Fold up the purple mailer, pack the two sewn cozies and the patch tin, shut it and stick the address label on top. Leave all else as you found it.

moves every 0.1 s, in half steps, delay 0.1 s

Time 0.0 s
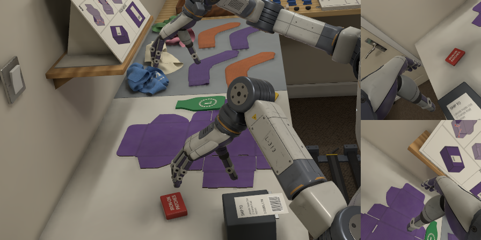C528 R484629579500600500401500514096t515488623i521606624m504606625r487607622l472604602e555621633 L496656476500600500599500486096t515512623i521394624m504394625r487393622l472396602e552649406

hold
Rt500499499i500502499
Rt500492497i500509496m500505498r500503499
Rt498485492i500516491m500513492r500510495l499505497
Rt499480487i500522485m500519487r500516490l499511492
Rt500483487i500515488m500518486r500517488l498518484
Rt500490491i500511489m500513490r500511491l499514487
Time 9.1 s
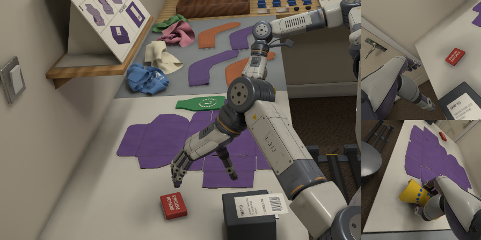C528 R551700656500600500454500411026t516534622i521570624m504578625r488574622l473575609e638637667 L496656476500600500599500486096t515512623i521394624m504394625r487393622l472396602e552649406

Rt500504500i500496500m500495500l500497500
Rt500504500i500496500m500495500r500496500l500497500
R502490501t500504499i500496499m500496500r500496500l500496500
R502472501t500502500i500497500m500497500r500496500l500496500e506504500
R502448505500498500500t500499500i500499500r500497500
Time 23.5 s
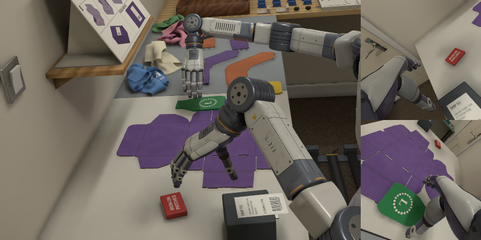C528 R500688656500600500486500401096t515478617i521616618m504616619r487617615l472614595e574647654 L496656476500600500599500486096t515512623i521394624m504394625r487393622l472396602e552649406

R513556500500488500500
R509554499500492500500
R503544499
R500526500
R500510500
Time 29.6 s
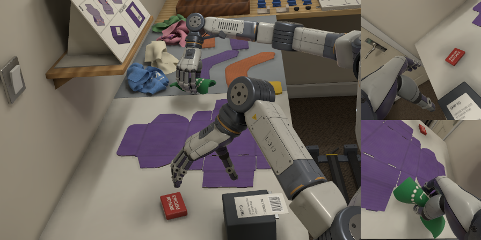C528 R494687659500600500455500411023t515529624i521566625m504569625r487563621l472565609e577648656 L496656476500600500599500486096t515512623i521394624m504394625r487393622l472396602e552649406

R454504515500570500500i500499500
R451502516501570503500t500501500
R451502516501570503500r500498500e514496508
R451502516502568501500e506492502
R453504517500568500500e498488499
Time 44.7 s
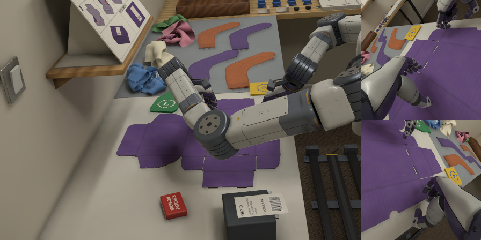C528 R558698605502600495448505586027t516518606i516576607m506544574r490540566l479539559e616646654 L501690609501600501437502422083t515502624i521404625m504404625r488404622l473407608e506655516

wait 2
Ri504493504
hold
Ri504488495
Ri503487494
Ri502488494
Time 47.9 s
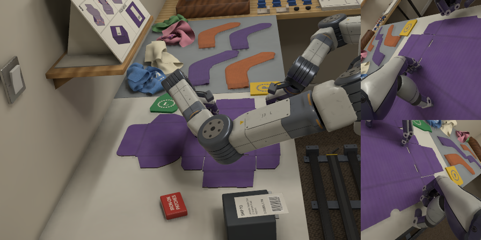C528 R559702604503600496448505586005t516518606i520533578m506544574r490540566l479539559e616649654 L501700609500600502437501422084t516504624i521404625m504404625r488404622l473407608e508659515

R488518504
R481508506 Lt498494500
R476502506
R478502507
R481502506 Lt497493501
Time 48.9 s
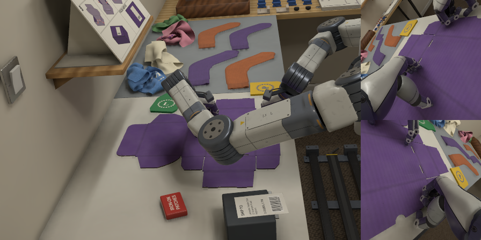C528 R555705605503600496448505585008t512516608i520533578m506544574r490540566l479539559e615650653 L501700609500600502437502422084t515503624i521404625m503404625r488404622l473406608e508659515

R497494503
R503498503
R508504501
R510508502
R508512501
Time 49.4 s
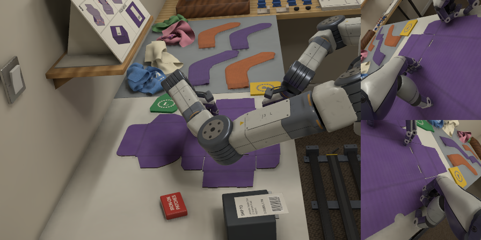C528 R556704604502600496448505585006t515518606i520533578m506544574r490540566l479539559e615649653 L501700609500600502437501422084t515503624i521404625m504404625r488404622l473406607e508659515

R501512503 Lt497492501
hold
hold
R497504503
Lt497491501
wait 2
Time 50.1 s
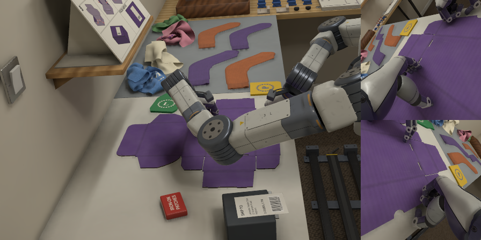C528 R558705604503600496448505585006t516518606i520533578m506544574r490540566l479539559e616650653 L501700609500600502437501422084t515503624i521404625m504403625r488404622l473406607e508659515

hold
R492504505 Lt497491502m501499502
R491506507
hold
L499538497
R495504502 Lt499494501i500503501m500501500
Lt500487501i500508501m500503500
Lt500478501i500512501m500506500
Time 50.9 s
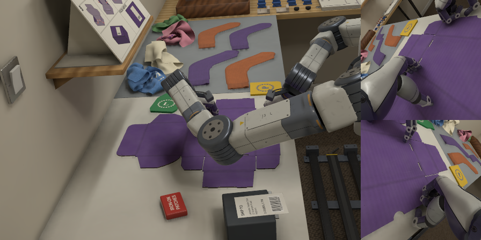C528 R557706605503600496448505586005t516518606i520533578m506544574r490540566l479539559e616650653 L501700609500600502437502422083t515503625i521405626m504404626r488404622l473406607e508659515

R490504503 Lt500475501i500511501m500506500
R485504505 Lt500477501i500509501
R481504506 Lt500480501i500506501m500505500
R478504507 Lt500484501i500504500m500501500
R473504509 Lt500488501i500503500
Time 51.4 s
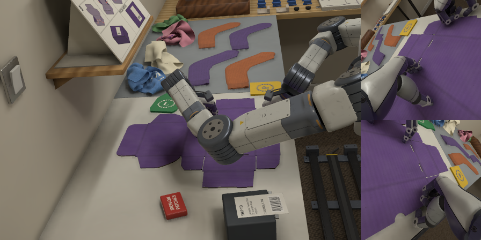C528 R555706605503600496448505585006t513517607i520533578m506544574r490540566l479539559e615650653 L501700609500600502437501422078t515501625i521408626m504408625r488404622l473406607e508659515

R470504510 Lt500491500i500501500m500499500
R473502509 Lt500493500i501500500m500498500
R478502509 Lt501495500i501498500
R482498508 Lt501495501m500497501
R482496508 Lt501496501i501497500
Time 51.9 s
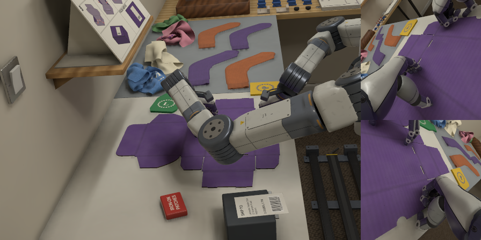C528 R553705605504600496447506585009t508515608i520533578m506544574r490540566l479539559e614650652 L501700609500600502437501422079t514503624i519409626m504407625r488404622l473406607e508659515

R483492506 Lt501497501
R483490506
R485488507 Lm501497500
R485486507 Lt502497500
R485486505 Li501497499
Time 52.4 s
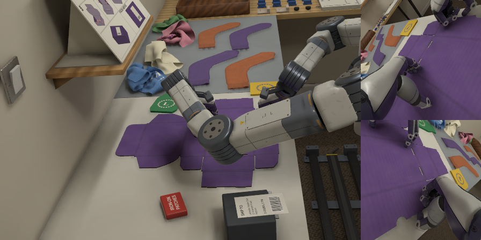C528 R553703605503600496447505585009t508514608i520533578m506544574r490540566l479539559e614649653 L501700609500600502437502422081t513504624i520407626m503408625r488404622l472405607e508659515

R485486505e492486499 Li501497500
R483484504 Lt502497501
R483482506
R481482506
R481482506
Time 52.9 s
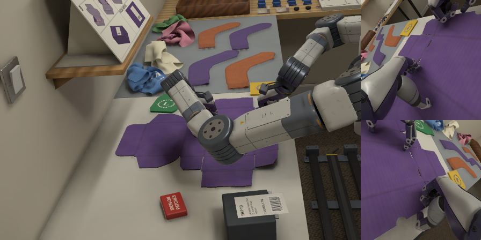C528 R552700605503600496447505585009t508515608i520533578m506544574r490540566l479539559e613646653 L501700609500600503437502422082t513504624i520407626m504405625r488404622l472405607e508659515

R478480507 Lm500499500
R476480508
R474480507
R474482507
R479482505
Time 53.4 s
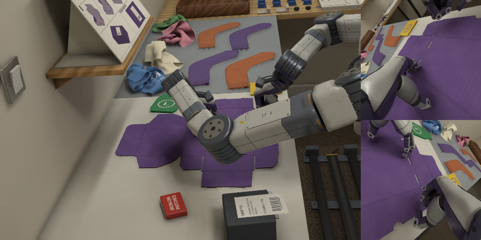C528 R549695606502600496448505585006t515517607i520533578m506544574r490540566l479539559e611644653 L501700609500600502437502422085t513505624i521405626m504405625r488404622l472405607e508659516

R479484505
R476488506 Lt502496501
R476490506
R474490507
R474492505 Lt502495501i500501500m500500501
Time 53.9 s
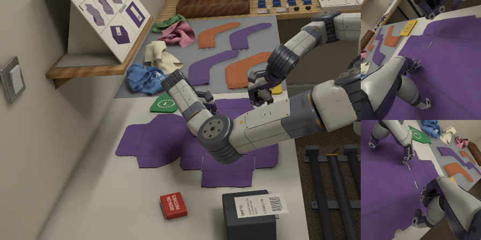C528 R544690607503600496448505586006t516518606i520533578m506544574r490540566l479539559e608641651 L501700609500600502437501422085t513505624i521405626m504404625r488404622l472405607e508659516

R474494505
R474498507e489488496 Lt502494501
R472498507 Lt502495501
R472500507
R472502507 Li501500500
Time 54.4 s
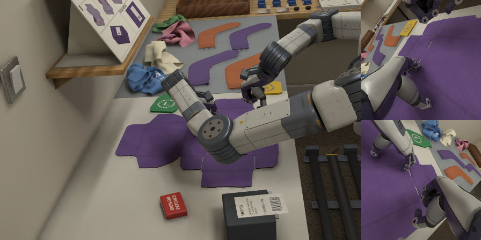C528 R539688608503600496448505586006t516518606i520533578m506544574r490540566l479539559e606640650 L501700609500600502437502422085t513505624i521405626m504405625r488404622l472405607e508659516

R472504507 Lt502496501
R471506508
R472508507
R474508507
R474510505 Li500499500
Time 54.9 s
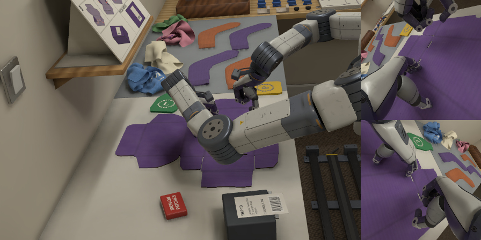C528 R533688609503600496448505586006t516518606i520533578m506544574r490540566l479539559e603639648 L501700610500600502437502422085t513505624i521405626m505405625r488404622l472405607e508659516

R476510506
R481512506
R488508504
hold
R495504502
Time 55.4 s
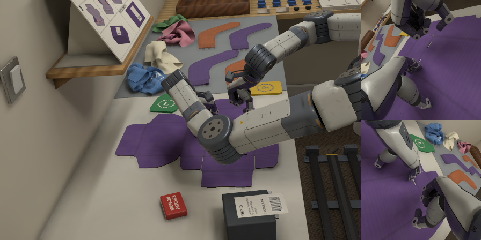C528 R529690609503600496448505585006t516518606i520533578m506544574r490540566l479539559e601640647 L501700609500600502437502422085t513505624i521405626m504405625r488404622l472405607e508659516

hold
R495504502
hold
R497500503
R502488501
R513476500
R531470497
R546470496e522468521
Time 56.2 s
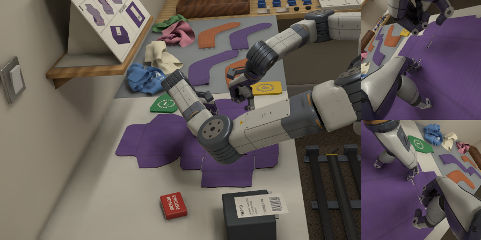C528 R531686609503600496448505585006t516518606i520533578m506544574r490540566l479539559e602639648 L501700609500600502437502422085t513505624i521405626m504405625r488404622l472405607e508659516

R546476496e518450520
R536482496e515452516
R520492497e506468507
Re503488503 Lt502495501
Li500500499
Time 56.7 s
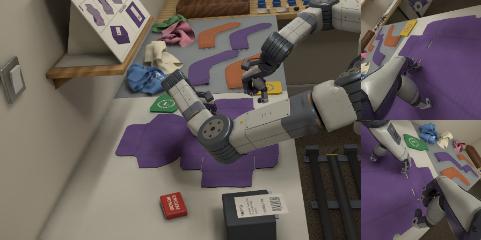C528 R541681607502600496448505586006t516518606i520533578m506544574r490540566l479539559e606630652 L501700609500600502437502422085t513505624i521405626m504405625r488404622l472405607e508659516

hold
hold
R511524500 Lt502496501
R529548496 Li500500501
R551574496
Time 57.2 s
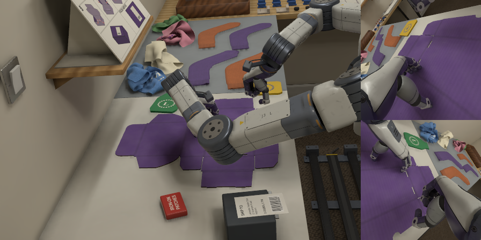C528 R543683607503600496448505585006t516518606i520533578m506544574r490540566l479539559e606631652 L501700609500600502437501422085t513505624i521405625m504405624r488404622l472405607e508659516

R562590494
R560590495e533544510
R547580494
R524556498 Lt502494501
R504536500 Li500501500
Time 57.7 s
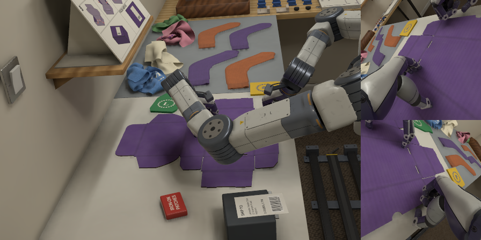C528 R557703605503600496448505586006t516518606i520533578m506544574r490540566l479539559e613641654 L501700610500600502437502422085t513505624i521405626m504405625r488404622l472405607e508659516

R488518504
R481508506
R477504504 Lt502495501
R477504504
R479504505 Li501500500
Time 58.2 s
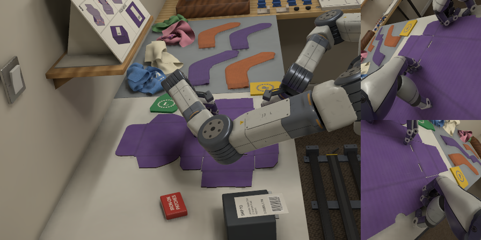C528 R554706605503600496448505585006t514518606i520533578m506544574r490540566l479539559e613644653 L501700609500600502437502422085t513505624i521405626m504405625r488404622l472405607e508659516

R480502507 Lt502496501
R483502506
R485500505
R487496506
R489492507
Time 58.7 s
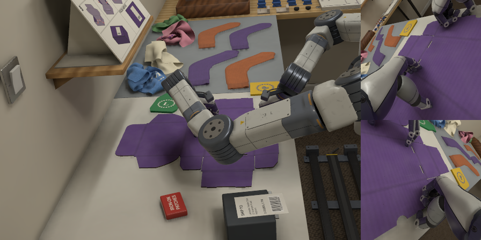C528 R553705605503600496448505585007t511516607i520533578m506544574r490540566l479539559e612644653 L501700609500600502437502422085t512505624i521405626m504405625r488404622l472405607e508659515

R494494504
R501498503
R506504502
R510508502
R506510500e500498500
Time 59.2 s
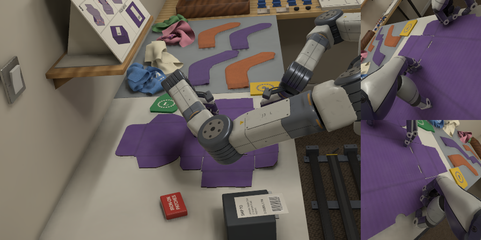C528 R555705605502600496448505585006t515518606i520533578m506544574r490540566l479539559e613644654 L501700610500600502437502422085t513505624i521405626m504405625r488404622l472405607e508659515

R502510501
R495508502
hold
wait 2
R492504503
R486504503
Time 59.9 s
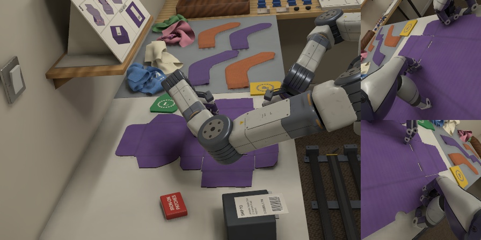C528 R556706605503600496448505585006t516518606i520533578m506544574r490540566l479539559e613644654 L501700610500600502437502422085t513505624i521405626m504405625r488404622l472405607e508659516

R481504506
R477504504
R474504507
R474504507
R481502506
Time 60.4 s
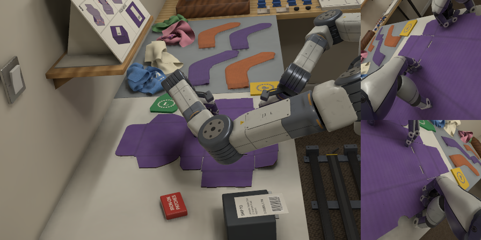C528 R553706605503600496448505585006t514517606i520533578m506544574r490540566l479539559e612644653 L501700609500600502437502422085t513505624i521405626m504405625r488404622l472405607e508659516

R485500505
R488498504
R490494503
R492492503
R492490503t502500500
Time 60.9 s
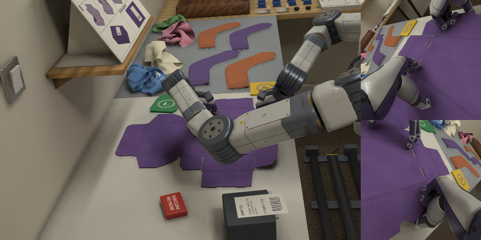C528 R551705606503600496448505585006t514517606i520533578m506544574r490540566l479539559e611643653 L501700610500600502437502422085t513505624i521405626m504405625r488404622l472405607e508659515

R492490503
R492488503
R492488503
R492486503
R492486503
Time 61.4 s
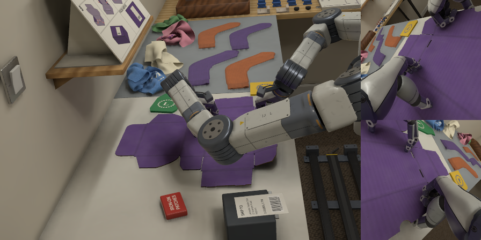C528 R550702606503600496448505585006t514517607i520533578m506544574r490540566l479539559e611642653 L501700609501600503437503422085t513505624i521404625m504405625r488404622l472405607e508659515

R492484503
R490482503
R488482504
R488482504e494484500
R487480506e494482500
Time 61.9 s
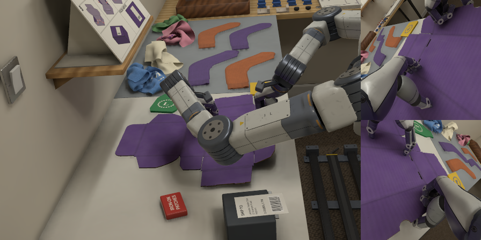C528 R549698606502600496448505585006t515517607i520533578m506544574r490540566l479539559e610640653 L501700609501600503437504422085t513504624i521404625m504405625r488404622l472405607e508659515

R483478504e492482499 Li500501500
R479480505 Lt502496501
R476480506
R474482507
R474484507 Lt502497501
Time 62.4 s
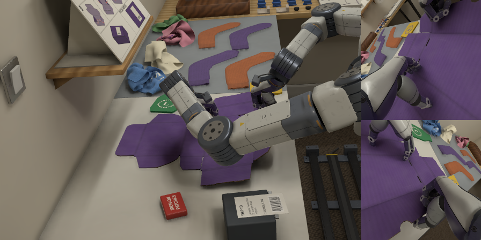C528 R546692606502600496448505585007t514517607i520533578m506544574r490540566l479539559e608636653 L501700609502600504437504423085t513504624i521404625m504404625r488404622l472405607e508659515

R471486508
R471490508
R469492508 Lt502496501
R469494508 Lt503494501i500502501m500501500
R469494508 Lt503493501i500503501
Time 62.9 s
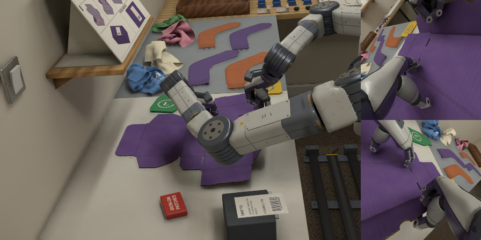C528 R542689607503600496448505585007t513516608i520533578m506544574r490540566l479539559e607635652 L501700609502600504437504423085t512504624i521404625m504404625r488404622l472405607e508659515

R469496508 Lt503492501
R469496510
R469500510
R467502509 Lt503494501i500503501
R467504509 Lt503495501i500502501
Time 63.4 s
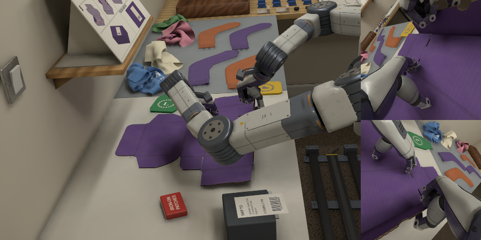C528 R536688608503600497447505585008t512515608i520533578m506544574r490540566l479539559e604634650 L501700609501600504437504423085t513504624i521404625m504405625r488404622l472405607e508659515

R467506507
R469506508e486494491 Lt503496501
R471508508 Lt503495501
R474510507 Lt503493501
R476512506 Li500501500
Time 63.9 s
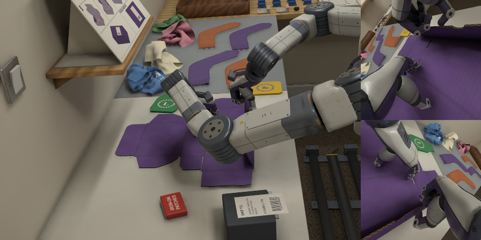C528 R530689609503600496448505585007t514516607i520533578m506544574r490540566l479539559e601633648 L501700609500600502437502423085t512505624i521405626m504405625r488404622l472405607e508659516

R483510506 Lt503493501
Lt503494501
Lt503495501i500501500m500500501
hold
hold
R501490503 Lt503496501m500499501
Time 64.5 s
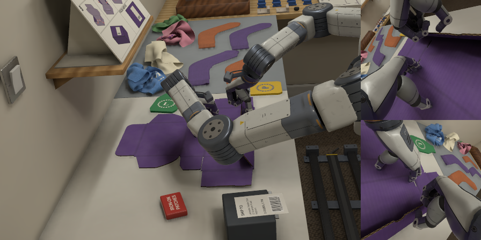C528 R528690609503600496448505585007t514516607i520533578m506544574r490540566l479539559e600634647 L501700609500600503437502423085t512505623i521405625m504405625r488404622l472405607e508659515

R511474500
R530466499
R547470494
R549478495
R538484495 Li500499500
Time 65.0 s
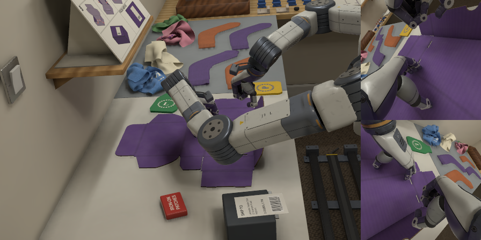C528 R534684609502600496448505585006t516517606i520533578m506544574r490540566l479539559e603632650 L501700609500600502437502423085t513505623i521405626m505405625r488404622l472405607e508659516

R520492499
hold
R497504503
hold
hold
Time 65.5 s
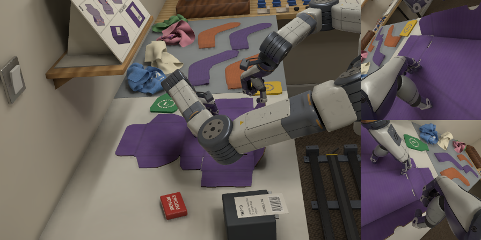C528 R540681608503600496448505585006t516517606i520533578m506544574r490540566l479539559e605631651 L501700609500600502437502423085t513505623i521404626m505405625r488404622l472405607e508659515

hold
L498520495
L498504495
L499476497
L501454498
L500454500t501500500
Lt500501500
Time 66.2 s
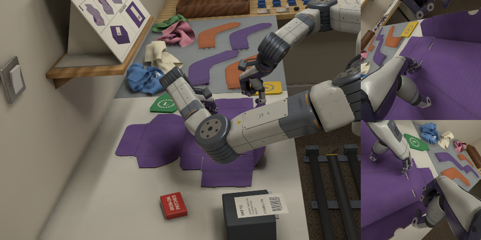C528 R539682608503600496448505585006t516517606i520533578m506544574r490540566l479539559e605631651 L501696609501600501437502423082t515502624i521404626m504404626r488404622l472405607e507657515

hold
hold
hold
hold
hold
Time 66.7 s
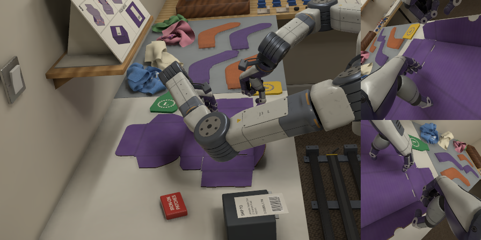C528 R539681608503600496448505585006t516517606i520533578m506544574r490540566l479539559e605631651 L501693609501600501437502422083t515503624i521404626m504404626r488404622l472405607e507656515

Lt500501500i499498500m500506499r500501500
Lt500504500i498495500m500528491r500518498l501506502
Lt500507499i496492499m500543474r501546481l504534500
Lt500508499i495493498m501541458r502553456l507555480
Lt500506499m503525459r502536450l506547455
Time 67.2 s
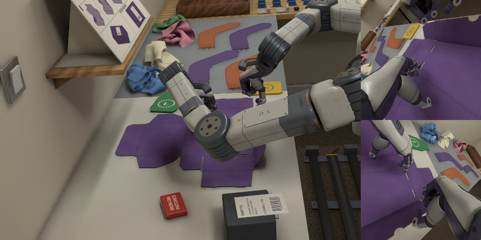C528 R539681608503600496448505585006t516517606i520533578m506544574r490540566l479539559e605631651 L501693609501600501437502422076t515506624i519399625m503431616r488424618l474415610e507656515

L500500500r501513467l502521455
Ll500502474
Lm500501497r500500498l500499491
Ri500500501 Lr501500498l500500496
Rt501498504i500501513m500500504r500500501 Lr501500498
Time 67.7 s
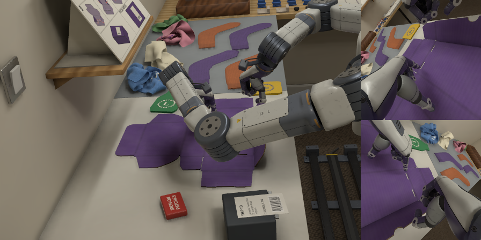C528 R539681608503600496448505585006t516517606i520533578m506544574r490540566l479539559e605631651 L501693609501600501437502422070t515512623i515398625m506456575r490460570l479461562e507656515

Rt502491512i501518538m499501520r500498512l501499504 Lr500500498l500500498
Rt501481517i502545547m498522542r498508537l501500525 Lr500499497
Rt500474512i501570530m498555545r497539553l497523546
Rt499479505i500556509m499554530r497564542l492558541
Rt498490500i500531497m500538509r497558519l492560520
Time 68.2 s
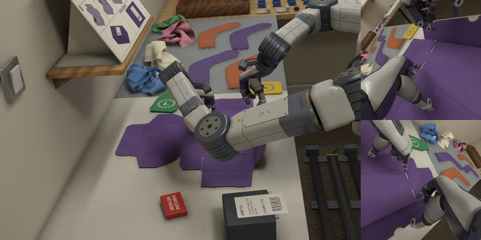C528 R539681608503600496448505585054t517499623i521574627m504563616r489547603l480539585e605631651 L501693609501600501437502422070t515512623i515398625m506456575r490460567l478461560e507656515

Rt498496499i500510497m500519500r501529503l495541498
Ri500503499r501512498l500517493
Rl500509495
hold
hold
